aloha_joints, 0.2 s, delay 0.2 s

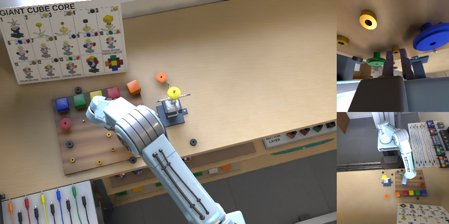R joints -25 62 -2 86 -36 57 -49, 568 166 30, -11 -37 -92, 96 -27 0, 15. Torso joints 553. Base. Camera 82 234 1336, 36 -16 -92, -28 -96 6
[-0.440, 1.078, -0.030, 1.508, -0.625, 0.994, -0.857, 0.20, 0.553, 0.000, 0.000, 0.000]

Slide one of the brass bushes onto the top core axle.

[-0.400, 0.949, -0.030, 1.573, -0.662, 1.038, -0.964, 0.00, 0.553, 0.000, 0.000, 0.000]
